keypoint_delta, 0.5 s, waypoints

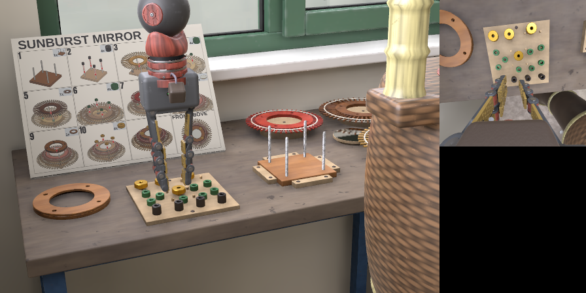R -90 399 992, 0 100 0, 96 -1 28, 28. Camera 474, -1 33 94, 100 3 0

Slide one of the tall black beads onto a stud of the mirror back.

R506539498500500500499500501
